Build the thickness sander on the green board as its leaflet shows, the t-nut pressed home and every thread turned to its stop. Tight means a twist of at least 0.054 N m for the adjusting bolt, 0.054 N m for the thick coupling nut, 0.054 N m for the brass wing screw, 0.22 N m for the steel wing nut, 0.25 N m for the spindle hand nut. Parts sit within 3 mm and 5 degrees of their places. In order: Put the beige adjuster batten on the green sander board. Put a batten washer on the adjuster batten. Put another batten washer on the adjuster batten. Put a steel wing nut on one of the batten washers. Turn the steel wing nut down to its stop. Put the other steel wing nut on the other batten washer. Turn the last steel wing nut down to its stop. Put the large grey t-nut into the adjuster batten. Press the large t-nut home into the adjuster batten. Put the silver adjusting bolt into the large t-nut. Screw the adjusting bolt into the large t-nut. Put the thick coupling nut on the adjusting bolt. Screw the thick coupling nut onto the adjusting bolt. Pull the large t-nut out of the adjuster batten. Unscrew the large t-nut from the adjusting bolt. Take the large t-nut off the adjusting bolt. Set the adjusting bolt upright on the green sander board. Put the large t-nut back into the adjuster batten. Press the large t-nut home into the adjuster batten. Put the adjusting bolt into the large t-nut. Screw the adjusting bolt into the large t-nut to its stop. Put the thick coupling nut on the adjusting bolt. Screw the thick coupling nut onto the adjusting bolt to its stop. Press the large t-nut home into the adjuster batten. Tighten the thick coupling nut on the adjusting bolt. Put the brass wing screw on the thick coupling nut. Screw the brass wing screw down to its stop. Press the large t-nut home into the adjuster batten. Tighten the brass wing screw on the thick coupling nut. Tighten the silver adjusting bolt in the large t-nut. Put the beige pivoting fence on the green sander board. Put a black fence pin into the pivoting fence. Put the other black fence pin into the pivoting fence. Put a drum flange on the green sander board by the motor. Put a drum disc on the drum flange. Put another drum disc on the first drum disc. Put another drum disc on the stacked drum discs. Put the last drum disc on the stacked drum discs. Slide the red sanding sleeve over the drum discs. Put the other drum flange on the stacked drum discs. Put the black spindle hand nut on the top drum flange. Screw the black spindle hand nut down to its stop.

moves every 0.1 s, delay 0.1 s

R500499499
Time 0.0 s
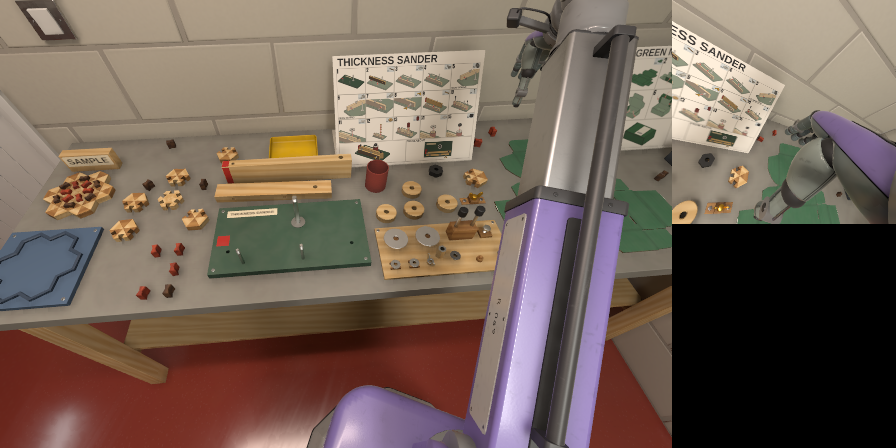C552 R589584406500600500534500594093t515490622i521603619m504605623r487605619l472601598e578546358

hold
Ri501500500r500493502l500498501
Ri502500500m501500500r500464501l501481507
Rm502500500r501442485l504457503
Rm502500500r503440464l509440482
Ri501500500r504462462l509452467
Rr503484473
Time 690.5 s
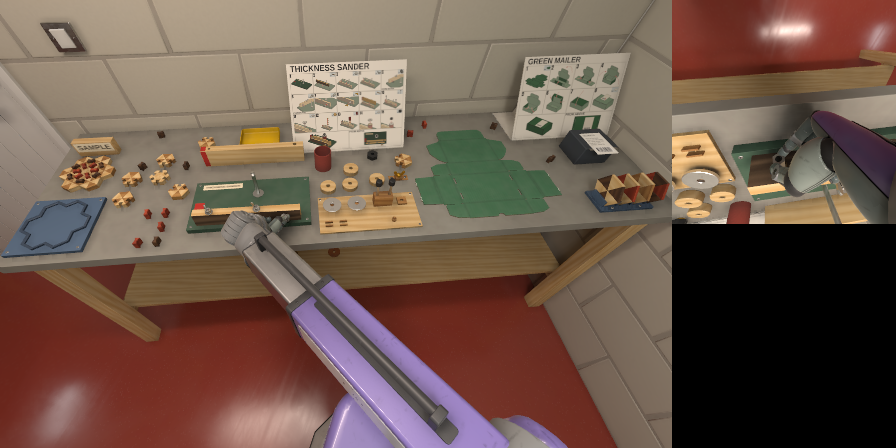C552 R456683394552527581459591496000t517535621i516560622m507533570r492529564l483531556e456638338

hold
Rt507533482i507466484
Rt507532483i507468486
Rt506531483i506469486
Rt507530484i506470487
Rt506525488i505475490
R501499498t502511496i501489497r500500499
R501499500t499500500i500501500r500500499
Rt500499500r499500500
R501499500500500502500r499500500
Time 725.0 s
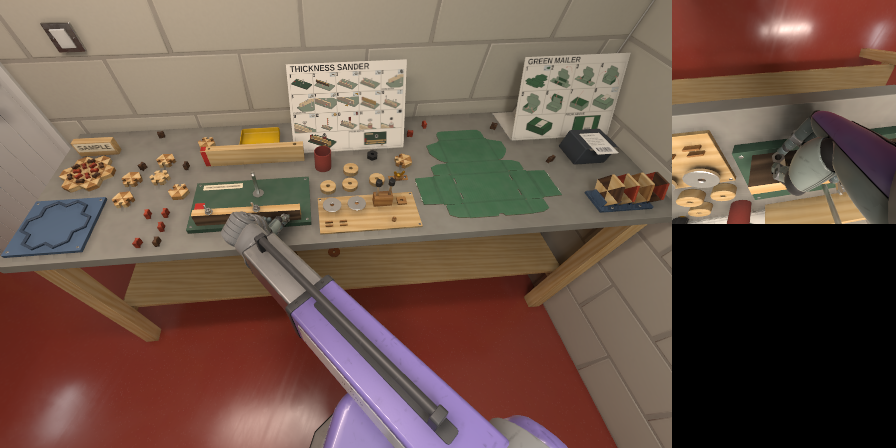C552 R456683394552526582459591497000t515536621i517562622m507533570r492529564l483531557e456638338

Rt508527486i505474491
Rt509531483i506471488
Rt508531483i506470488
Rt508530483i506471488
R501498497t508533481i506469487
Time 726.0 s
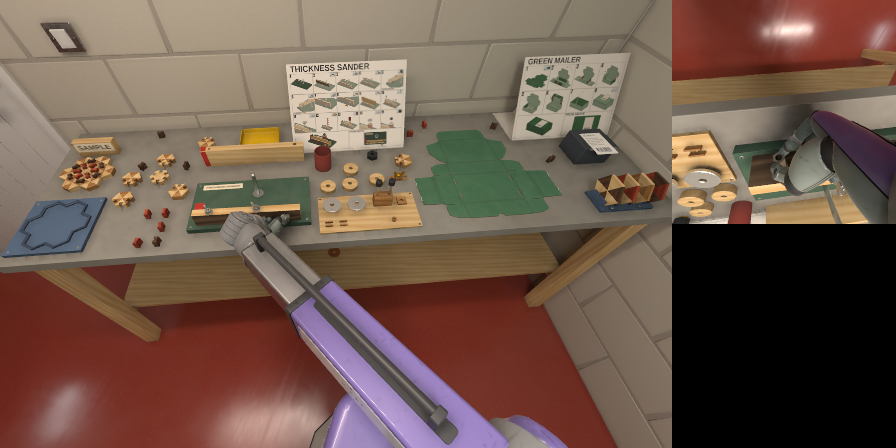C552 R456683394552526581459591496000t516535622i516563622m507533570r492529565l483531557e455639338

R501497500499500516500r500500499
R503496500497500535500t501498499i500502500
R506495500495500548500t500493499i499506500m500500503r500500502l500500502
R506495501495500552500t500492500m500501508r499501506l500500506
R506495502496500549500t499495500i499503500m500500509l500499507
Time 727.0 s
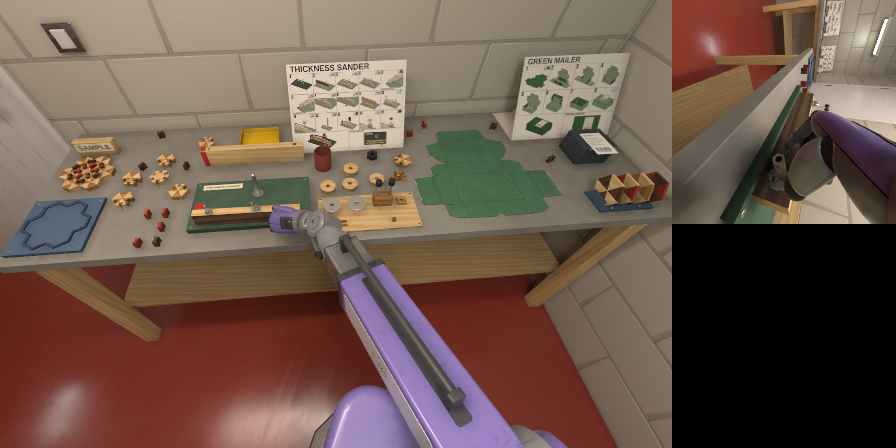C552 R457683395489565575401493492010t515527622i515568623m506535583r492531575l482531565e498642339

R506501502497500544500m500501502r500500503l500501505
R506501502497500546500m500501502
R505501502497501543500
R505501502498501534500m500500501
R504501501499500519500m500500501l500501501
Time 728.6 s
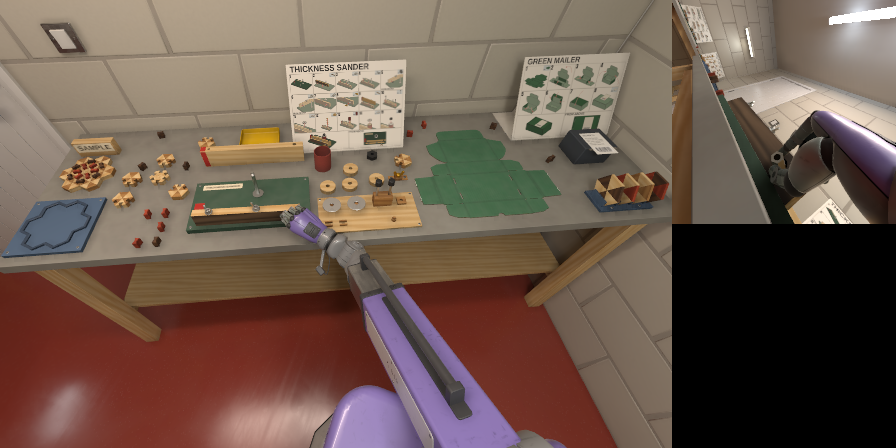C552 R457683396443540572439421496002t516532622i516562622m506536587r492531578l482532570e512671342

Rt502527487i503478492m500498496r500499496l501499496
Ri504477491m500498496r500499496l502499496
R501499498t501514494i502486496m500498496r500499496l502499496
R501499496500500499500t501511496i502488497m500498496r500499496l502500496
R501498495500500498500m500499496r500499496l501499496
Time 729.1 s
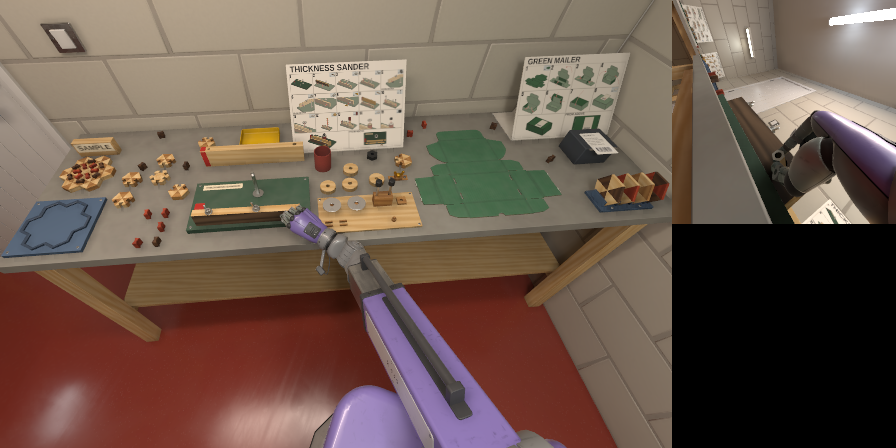C552 R457683396443540572439421495000t516536620i517562622m506534582r492530575l483531566e512672342

R500498494501500494500t502513495i502485496m500499496r500499496l501499496
R498497494502499479500t503517493i503482494m501499496r500499496l500499496
R497496495503499464500t505521491i504478493m501499496r500499496
R497495496504499456500t506524489i504475491m500499496r500499496l500500498
R497496496504500457500t507528486i505472489m500499496r500499496l500501498
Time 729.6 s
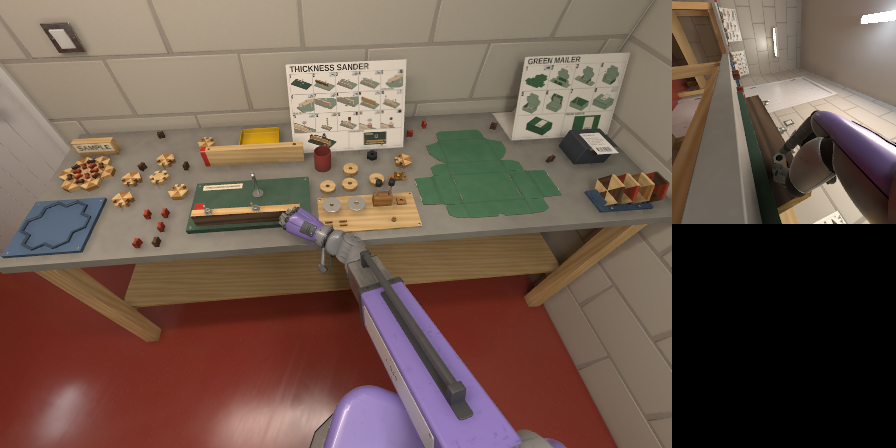C552 R457683394455552573420440493000t514535621i516562622m507532576r492529569l484530559e510661340

R497496496504500459500t507530484i503469486m500500497r500500496
R497497496504500461500t508530483m500500497
R497497497504500461500t509533482i506468486
R496498497503500461500m500501498r500501498
R495498497504500459500
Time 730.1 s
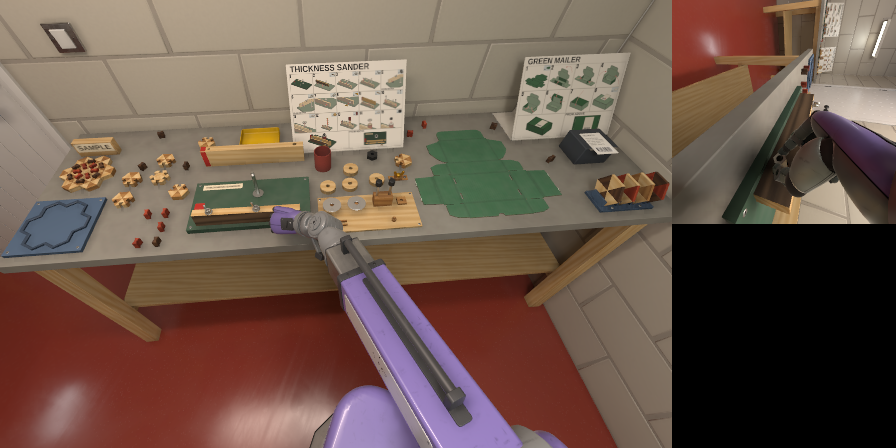C552 R457683394497564577401506491000t513536621i516561622m507532571r492528565l483531557e496641338

R496499497504501456500
R496500497505501451500
R496501497505501450500
R496501497505501455500
R498500498504501466500
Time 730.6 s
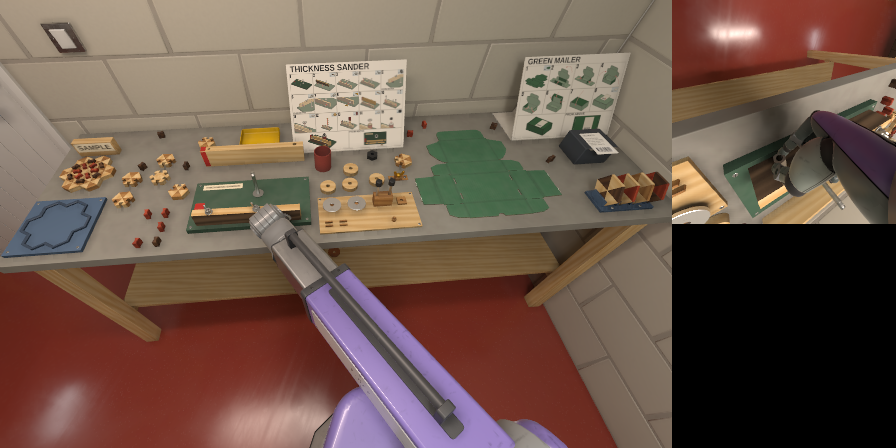C552 R456683394540543581433574493000t515536621i516561622m507533570r492529565l483531557e468635338

R499499498502501481500
hold
hold
hold
hold
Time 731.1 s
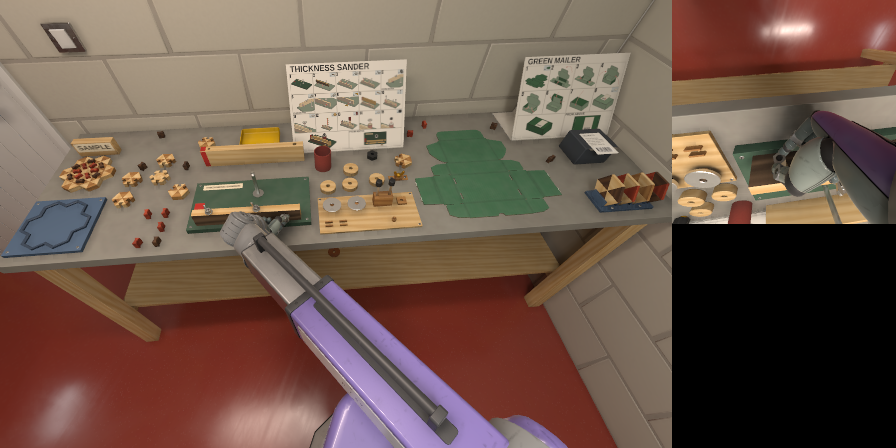C552 R456683394552526581459591496000t515536621i516561622m507533570r492529565l483531557e455639338

Rt505521491i503480493
R501499499t501504499i500496499r500500499
Rt500499500i500501500r500500499
R501499499500500503500r499500500
R501497499498500520500t500500499r499500500
R503496500496500538500t500500499i500501500r500500499
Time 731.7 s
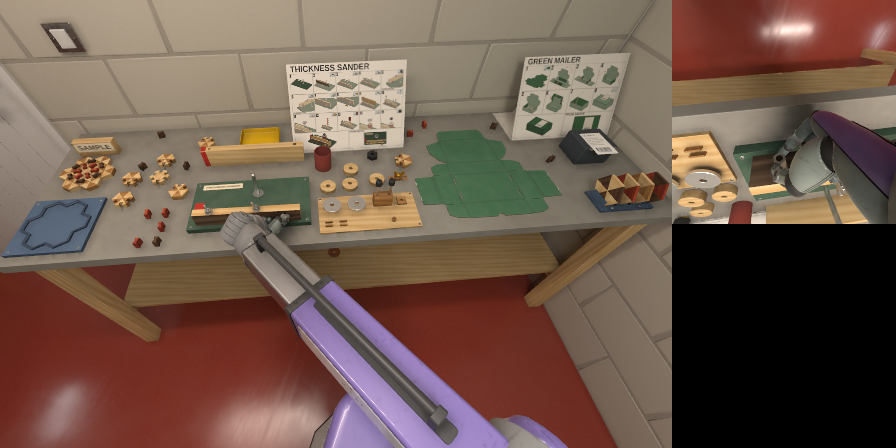C552 R456683394552527581458591496000t514534622i516564622m507533570r492529565l483531557e456638338

R506495501495500549500t501497499i500503500r500500499
R506495502496500552500t501492500i499507500m500501504r500500503l500500502
R506495502496500549500t501492501i499506501m499501510r499501506l500500509
R507496502497500544500t500496501i499502501m500500510l500500506
R507498502497500541500t500500501i500499500m499502509l500501509
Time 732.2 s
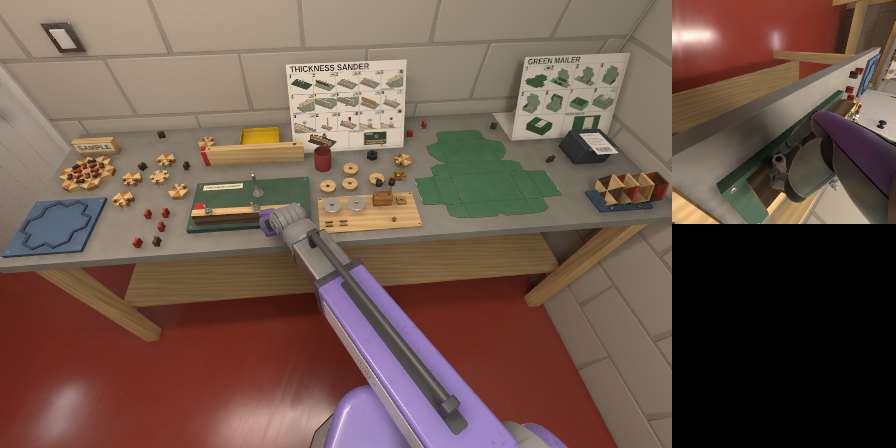C552 R456683394518561578407537492009t515527621i515570623m507533574r492529568l483531560e484635338

R506499502497500540500i500498500m500503505r500501503l500501506
R506499503497500540500m500503505r500501503l500501506
R506500502497500542500r500501503
R506501502497500545500m500500503r500501503
R506501502497500545500l500501502
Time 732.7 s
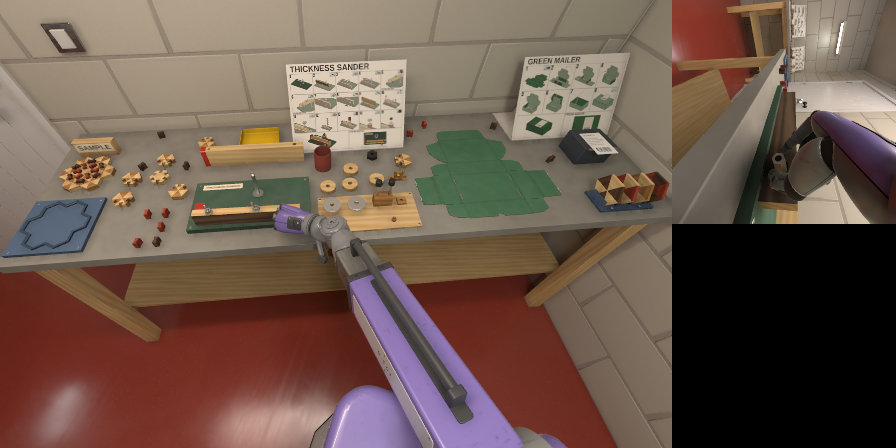C552 R456683395474562574405469492010t515527622i515568623m507536585r492531576l482531568e505650340

R506501503497501541500l500501502
R505501502498501531500
R503501501500501517500
R501500500
hold
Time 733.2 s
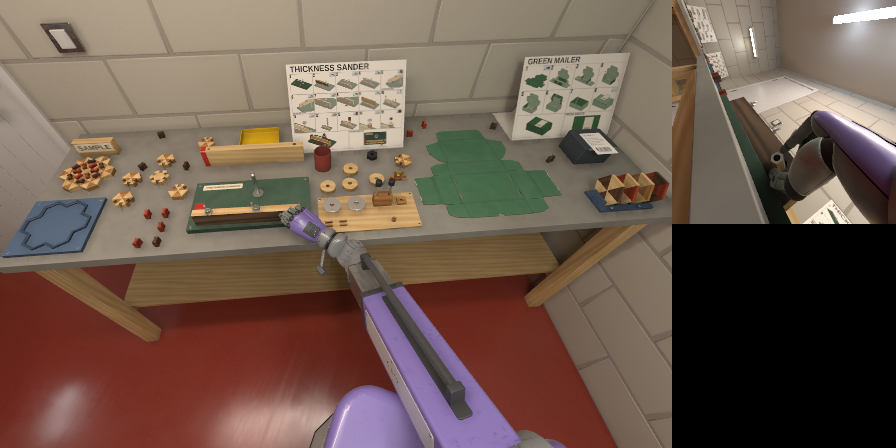C552 R457682395444541572438422496009t515528622i515568623m507536587r492532578l482532570e512671342

hold
Rt501503500i501495499
R501499501500500501500t501505500i501494499
Ri500496499
R501499501t499504500i500496500
Rt499504500i501496500
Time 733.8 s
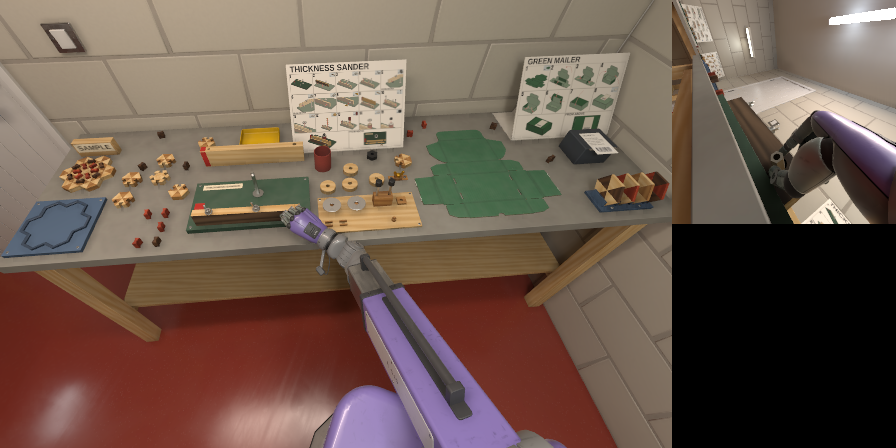C552 R457683396443540572439421495003t516531622i516563622m507536587r492532578l482532570e512671342

Rt498500500i500498500
Rt500513495i501494498m500500498r500499498l501500499
Rt502526488i503480493m500498496r500499496l501499496
Rt504535481i506470487m500498496l502499496
Rt502524488i504476491m500498496r500499496l502499496
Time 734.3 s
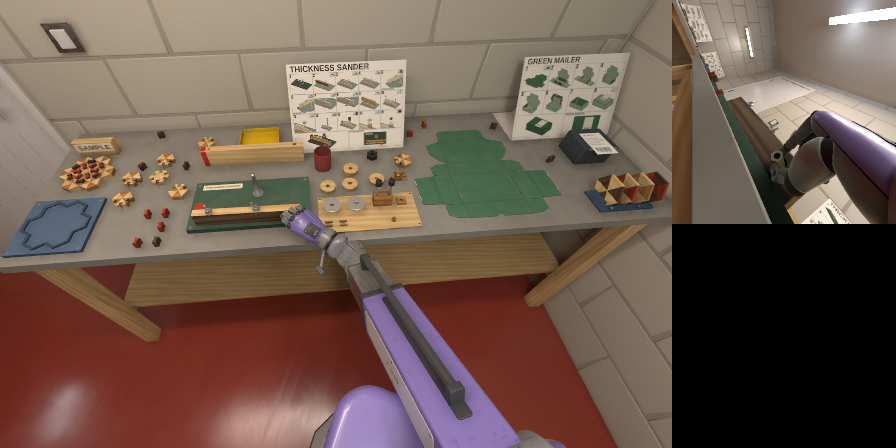C552 R457683396443540572439421495000t516535621i516562622m507536585r492531577l482532569e512672342

R501499498500500499500t501515494i503485495m500498496r500499496l502500496
R501499496t500511496i500488497m500499496r500499496l501499496
R500499494500499498500t501514495i499483495m500499496r500499496l501499496
R500498493501499494500t503518492i502479493m500499496r500499496l501499496
R498497494502499479500t505522490i504476492m500499496r500499496
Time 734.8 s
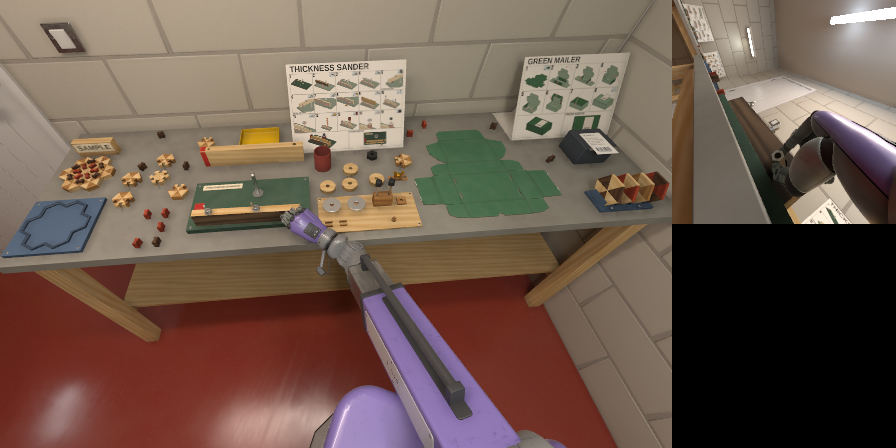C552 R458683395444540572438422496000t514536621i516563622m507533579r492530571l484530562e512671341

R496496494503499464500t506526487i504474489m500499496r500499496l500500498
R496496495504500456500t508529485i502470487m500499496r500499496
R497496496504500456500t510530483i500469485m500500497r500500496l500501499
R497496496504499459500t512531483i503470486m500500497l500501499
R497497496504499461500m500501498r500500497
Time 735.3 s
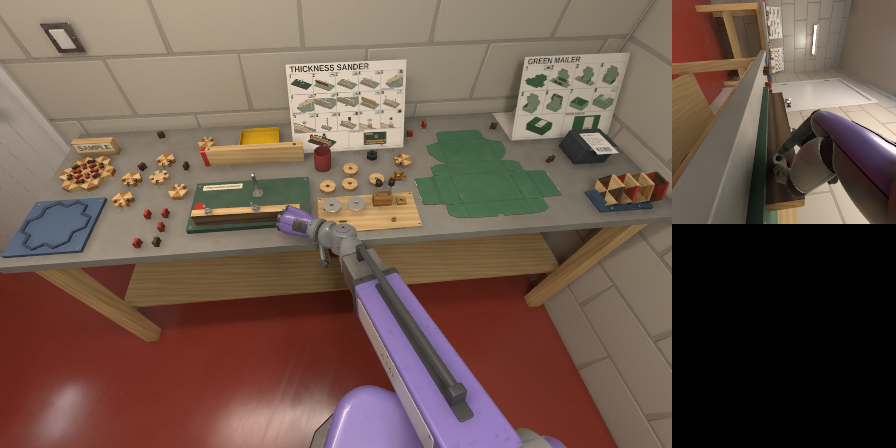C552 R457683394472561574406466492000t511536621i518561622m507532573r492528566l483530558e506651339

R496498496504500462500
R496498496504500460500
R496499497504500459500
R496500497504500456500t512531482i505471487m500500499
R496501497504501452500
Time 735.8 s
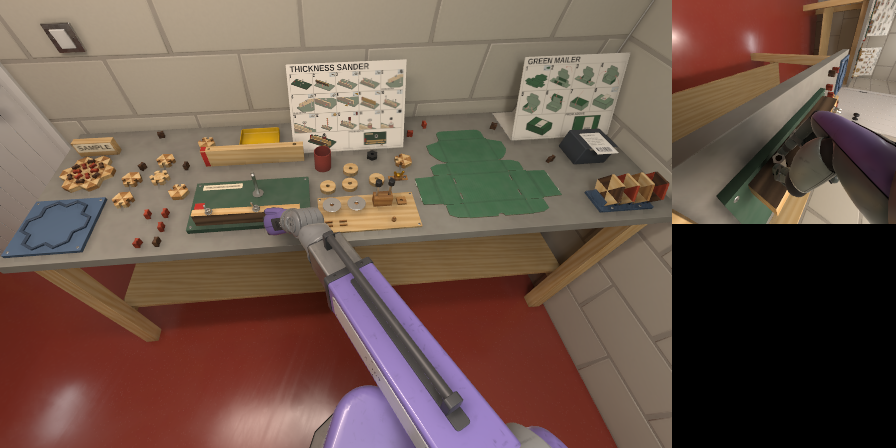C552 R456683394514561578406533491000t513535621i517561622m507532571r492528565l483531557e487636338

R496501497505501451500
R497501497505501455500
R499500497504501465500
R500499497502501481500t505531483r499501498
R501499497501501493500
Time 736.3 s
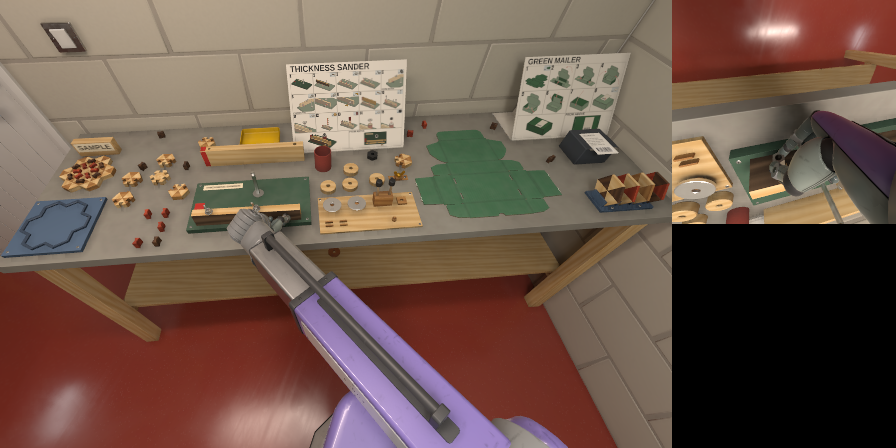C552 R456683394550530581454589495000t519536621i516561622m507532570r492528564l483531557e458638338

hold
hold
hold
R501498496
R501498495
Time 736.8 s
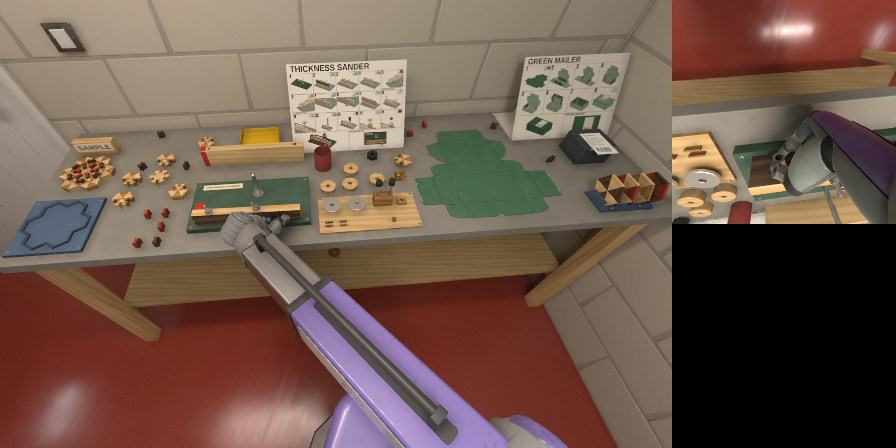C552 R456683394552527581459591496000t518536621i516561622m507532570r492529564l483531556e455639338

hold
hold
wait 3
R500499497t503516493i503484495r500500499
R500499498t501500500i500501500r500499500l501500500
Rt500499500r499500500l499500500
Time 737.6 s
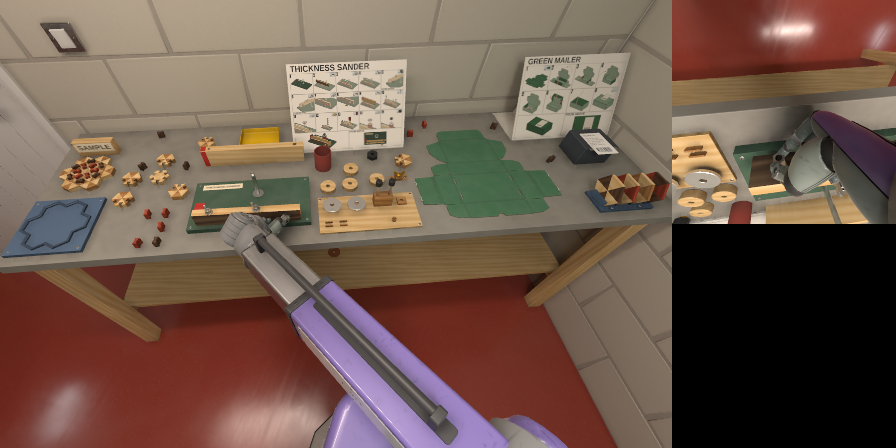C552 R456683394552526581459591496000t517535621i516562622m507532570r492529564l483531556e455639337

R501498498500500503500r500500499l499500500
R502497500498500520500t500500499i500500499r500501500l501500500
R504496501496500539500t500499500i500501500l501500500
R506495501495500550500t500495500i500505501m500500501r500500501l501500501
R506495502496500551500t499491500i499509501m500500503r500500506l500499505
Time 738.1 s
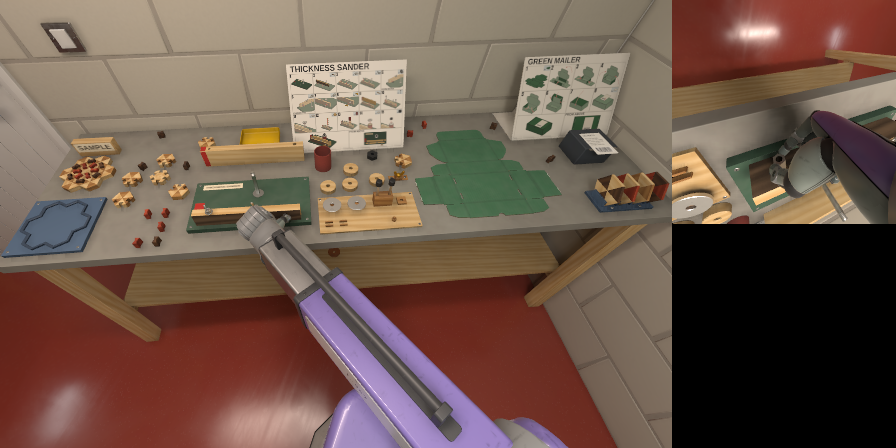C552 R456683394540545580431572494001t517533621i516564622m507532570r492529565l482531556e465635338

R506495503496500548500m500502511r500501507l500501510
R506496502496500545500t498495500m500501507r500501505l500501506
R507498502497500541500t499498501m499503510r500501503l500501503
R506499502497500539500i500499500m499502507r499501503l500500505
R506500503497500539500m500502507
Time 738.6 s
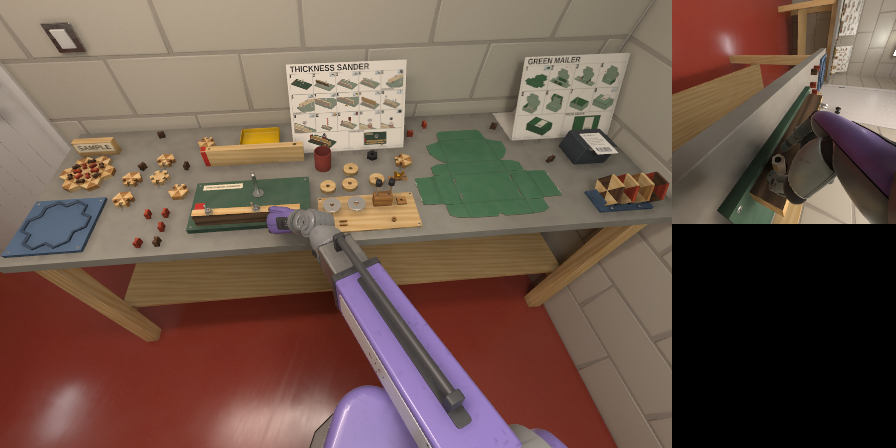C552 R456683394496565576400503492015t515524622i515573623m506534581r492530572l482531564e494639339

R506500502497500542500i500498500m500501503r499501503
R506501502497500545500m500501502r500501503l500501502
R506501503497501545500l501501502
R505501503497501542500
R505501502498501532500l500501502
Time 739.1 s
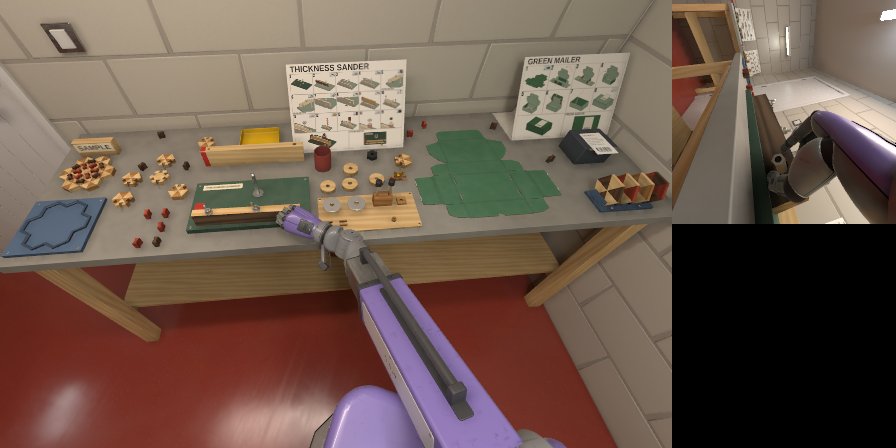C552 R457682395452551572423436494014t515524622i515571623m506536586r491532577l482531569e510660341

R503501501500500516500
R501501500501500505500
hold
Rt501496500
Rt501499500
R500500501t501503500i500497500
R500500501499500501500t501507501i500494500
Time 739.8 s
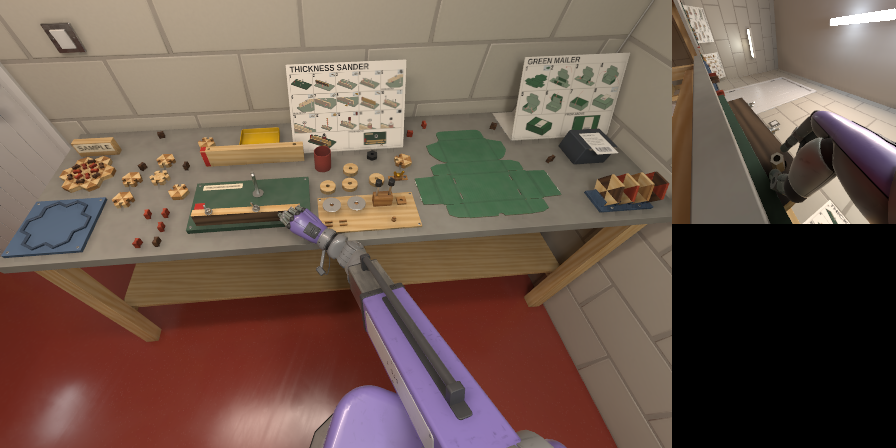C552 R457682395443540572439421495012t514527621i515571623m506536586r491532578l481532570e512671342

Rt501509501i501491499
R501499500t500503501i501490499
Rt499504500
R501499500501500500500t500506497i500499500l501500500
Rt501521491i502485496m500499497r500499496l501500497
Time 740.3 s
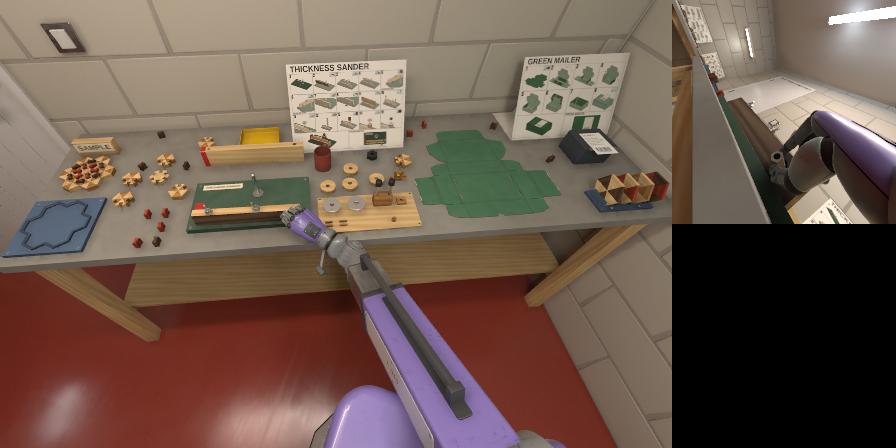C552 R457683396443540572439421496001t516533623i516562622m506536586r491532578l481532570e512671342

Rt503531484i505474490m500498496l502499496
Rt502520491i503480494m500498496r500499496
Rt501512495i502487496m500498496r500499496l502500496
R501499497m500498496r500499496l502500496
R501499495500500499500m501499496r500499496l501499496
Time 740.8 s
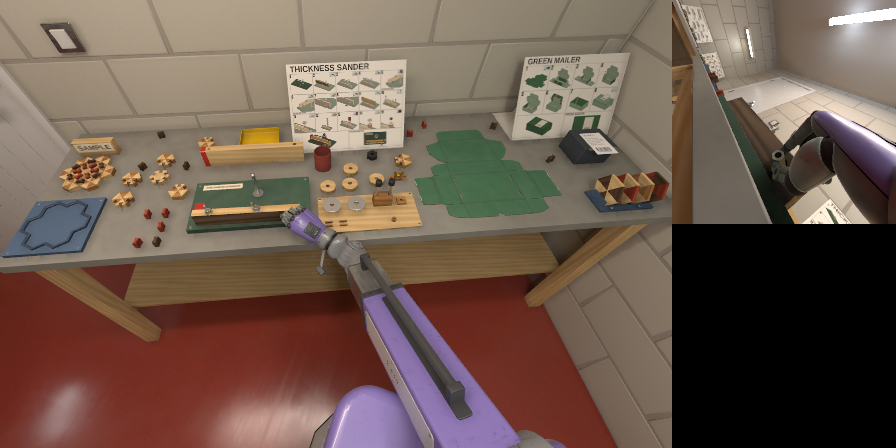C552 R457683396443540572439421495000t516536621i516563622m506534582r492531574l483531566e512672342

R501498493500500497500i502487497m501499496r500499496l501499496
R500498492501500493500t503517493i502483495m500499496r500499496l500499496
R498497493502499479500t505520491i504480493m500499496r500499496
R497496495503499465500t505523489i504476492m500499496r500499496l500500498
R497495496504499457500t507527487i505473490m500499496r500500496l501501498
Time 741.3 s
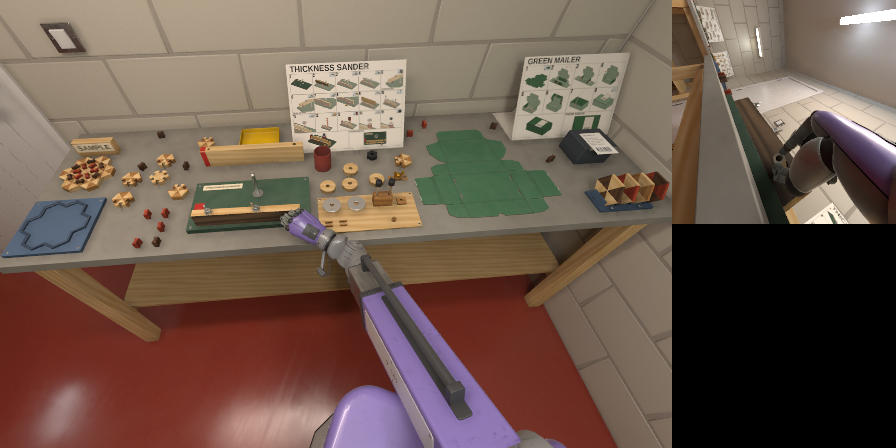C552 R457683394448546572430429494000t514536621i516562622m507532576r492529568l483530559e511667340

R497496495504500456500t507530484i505470487m500500497r500500496
R497496496504500458500t507531483i506468486m500501498
R496496496504500460500t508533482i507466485m500501498
R496497496504500462500
R496498496504500461500
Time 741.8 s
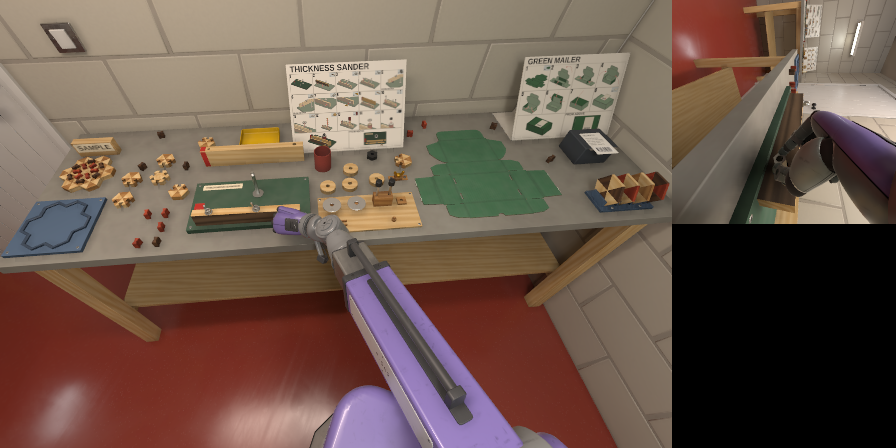C552 R457683393489565575401493491000t513536621i516562622m507532571r492529565l483531556e500643338

R496499497504500459500
R495500497504500455500
R495501497504500452500
R496501497504501451500
R497501497504501455500
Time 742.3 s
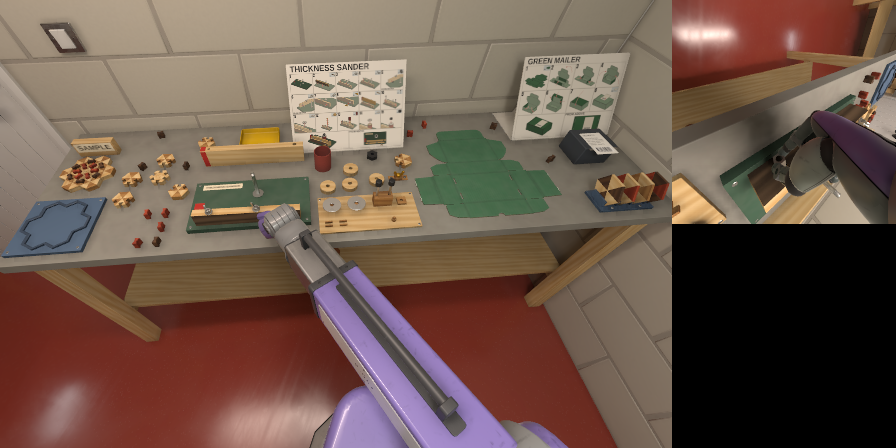C552 R456683394532551580422562492000t515536621i516561622m507533570r492529565l483531556e474634337

R498501497504501465500
R499500497502501480500
hold
hold
hold
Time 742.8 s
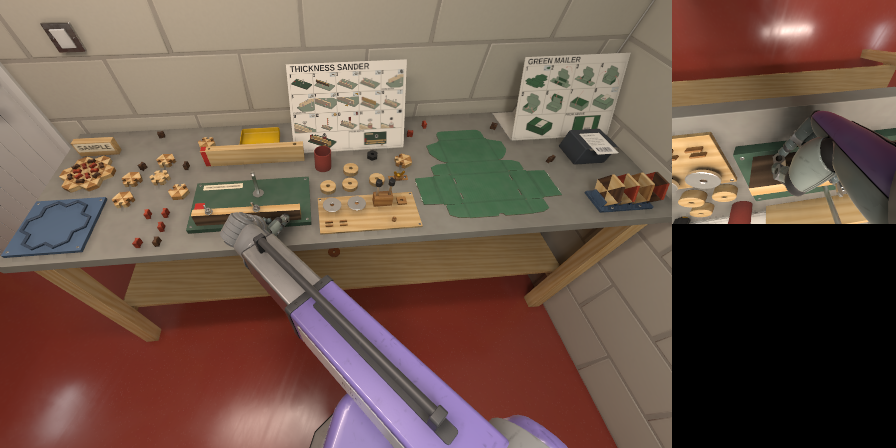C552 R456683393552527581459591496000t515536621i516561622m507533570r492529565l483531556e455639337

hold
Rt505521491i504479493
R500499498t501504499i501496499r500500499
Rt500499500i499500500r500500499
R501499500500500503500i498500500r499500500
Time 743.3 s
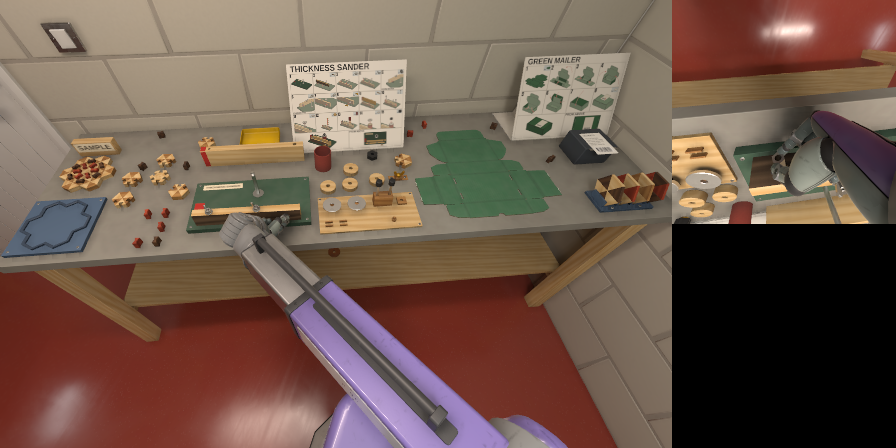C552 R456683393552527581460591496000t515535622i517563622m507533570r492529565l483531556e455639337

R502497501499500520500t500500499i499500500r499500500
R504496502497500539500t500499500i499500500r500500499
R506495501495499550500t500496499i500503500r500500499
R506495502495499551500t500492500i500506500m500502505r500500503l500500502
R506495502496500548500t500494500i500506500m500502510r500501506l499500509
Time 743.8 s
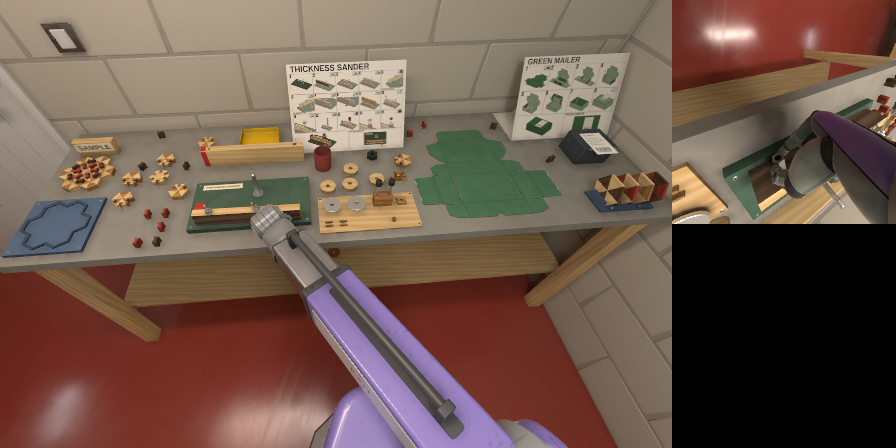C552 R456683393531553579420559492002t515532621i515565623m507533570r492529565l483531557e472634338

R506496503497500544500t500497501i499503501m500501506l500500507
R507498503497500541500m499502509l499501509
R506499503497500540500i500498500r499501503
R506500502497500540500m499501506r499501503l500501505
R506500502497500542500m500501504r499501503l501501503
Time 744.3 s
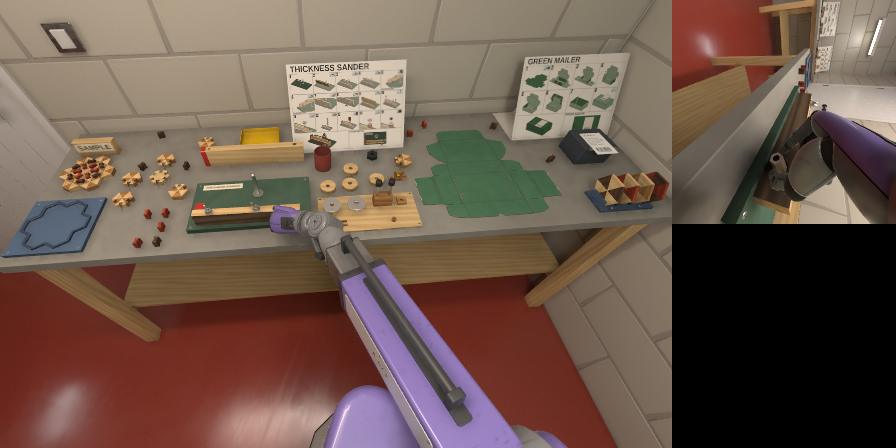C552 R456683394487565575401490492010t515527622i515569623m506536583r492530573l482531567e498642339

R506500503496500545500r500501503l501501502
R506501503497500545500l501501502
R505501503497501542500r500500502
R504501502498501531500
R503501501500501516500
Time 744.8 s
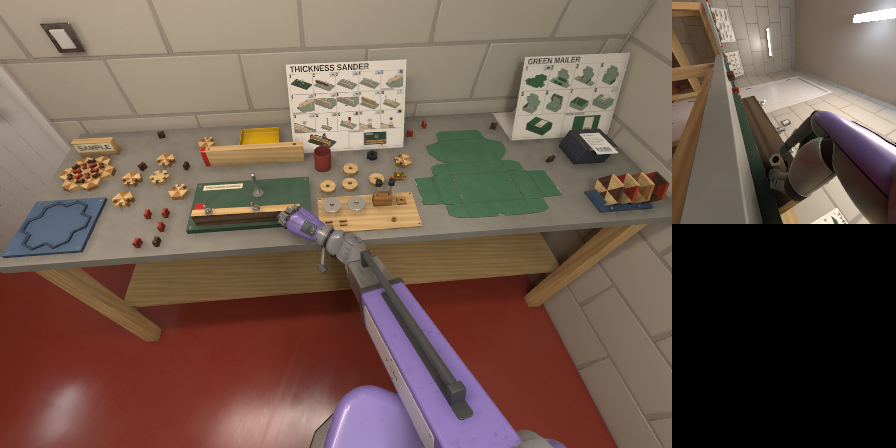C552 R457682395447545572432427495010t515527622i515568623m506536586r492531578l482532570e511665341

R502500500
Rl500500501
hold
Rt501501500
R500499500500500501500t500504500i500497500
R500499501499500501500i500494499
Rt500504500i501491499
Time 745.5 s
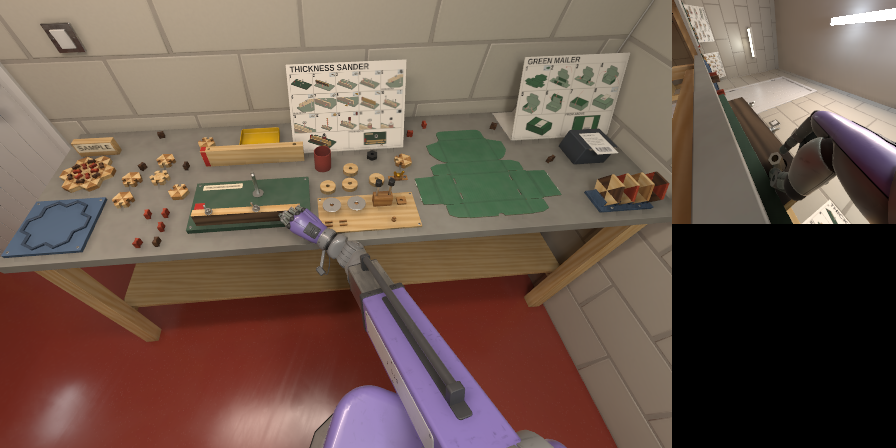C552 R457683395443540572438421495007t515529622i515567623m506536586r491531578l482532571e512671342

Rt500499500i501498500
Ri500497500
Rt500507498i500498500r500500499l501500500
Rt501521492i502484495m500499497r500499496l501500497
R501500500501500500500t503533484i505472488m500498496l502499496
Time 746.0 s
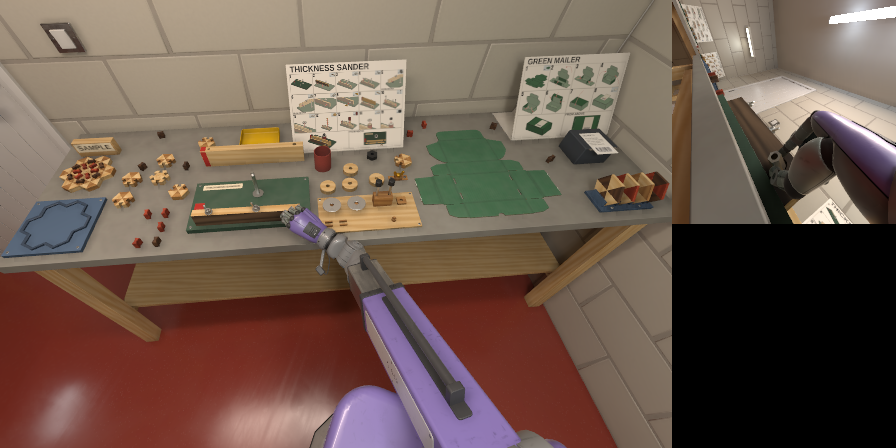C552 R457682396443540572439421496003t516531622i516561622m506536586r491531578l482532570e511671342

Rt503524489i504477491m500498496r500499496
Rt504523490i504476491m500498496r500499496l502500496
R500499497t505524488i504473488m500498496r500499496l502500496
R500499495t507526486i504470486m500499496r500499496l501499496
R500500494500500498500m500499496r500499496l501499496
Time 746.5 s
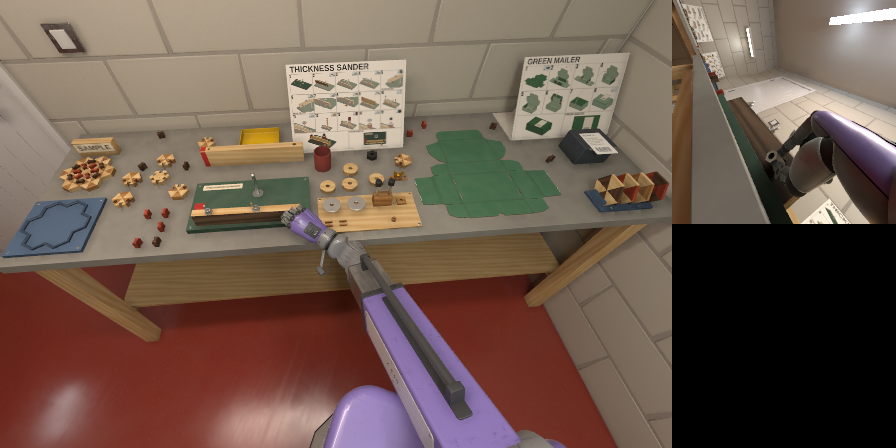C552 R457682395443540572439421495000t513539619i518558621m506534580r492530573l483531564e512671342

R499500495500499493500t505524489i503480490m500499496r500499496l500500497
R498499497502499479500t504519493i502486494m501499496r500499496l500500497
R497497498503499465500t502494504i499508502m500501503r500501503l499502510
R496496498504500457500i498508502m500501504
R498496499503500464500m500501504r500501504
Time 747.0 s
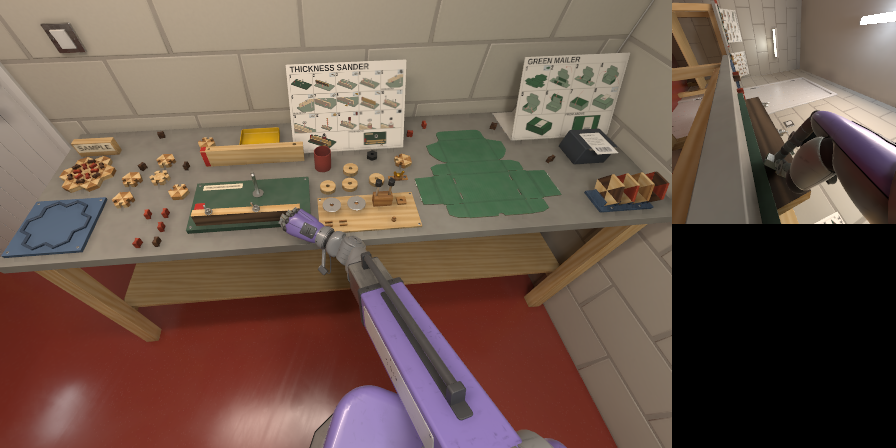C552 R457683393455552572420440493000t514543619i520552620m507534578r492529569l483530561e510661339

R500497500502500481500m500501503r499501503
R501498500i499503501m500502506r499501503
Ri499502500r499501503
R501499500500500500500i499502500
Ri499502500
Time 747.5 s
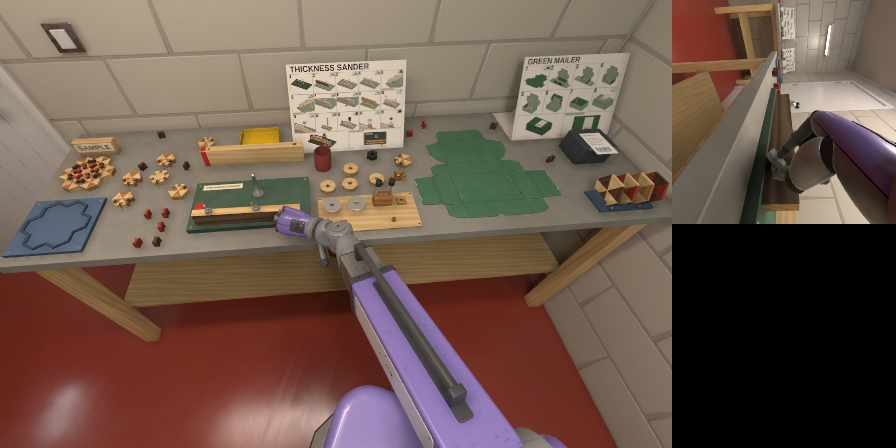C552 R457682393473562574405469492000t515537622i517558621m506536585r491531577l482532570e506650338

hold
Ri499501500
hold
hold
Ri500499499
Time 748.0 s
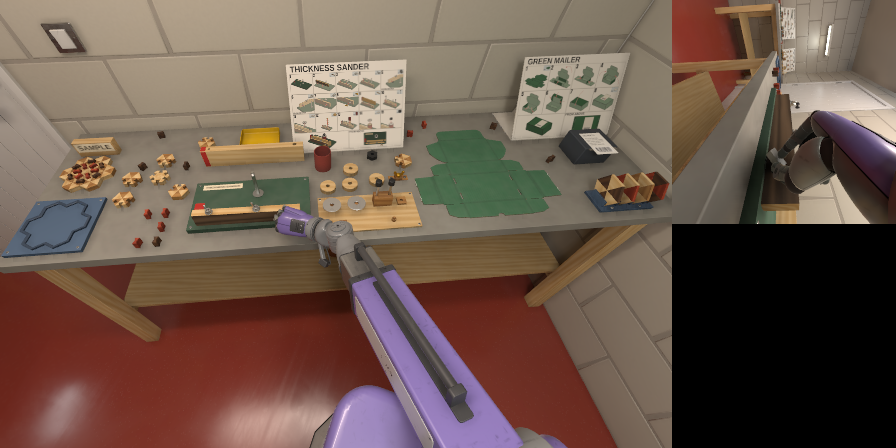C552 R457682393473562574405469492000t515537622i516559621m506536586r491531578l482532570e506650338

Ri500497499
Ri500496499
Ri500498500
Ri500501501
Ri500503501
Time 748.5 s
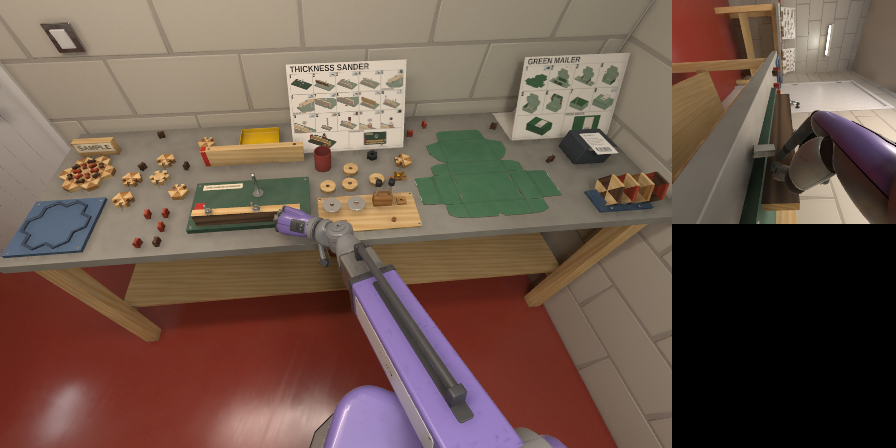C552 R457682393473562574405469492000t515537622i517556620m506536586r491531578l482532570e506650338

hold
hold
hold
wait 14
R501492497t500493500i499507501
R501484495t500489500i498510502
